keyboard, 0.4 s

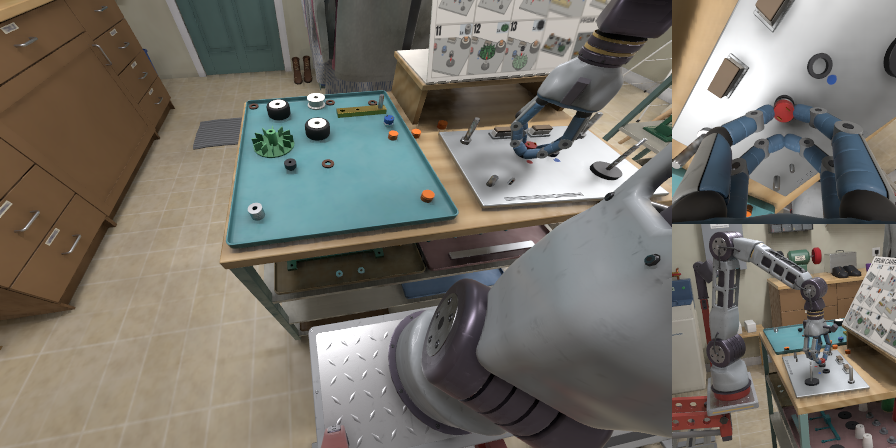R 386 277 385, 0 100 -1, 72 0 -69, 18, tips 19 -17 146, 18 17 146, -18 6 143, -18 -6 142. Base. Camera 317, 0 81 58, 100 0 0

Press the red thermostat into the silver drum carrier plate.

> f9 x15
